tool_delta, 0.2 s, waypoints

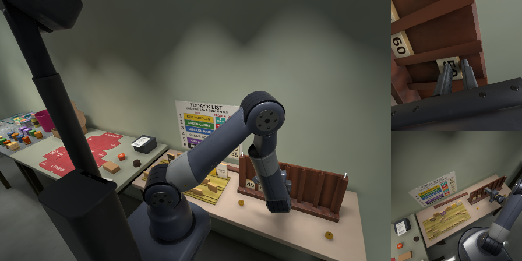R 294 613 694, 34 27 90, 9 -96 25, 19. Base. Camera 764, -5 46 89, 99 11 0

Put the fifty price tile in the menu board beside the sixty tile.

R500468515499500500500 B500500500
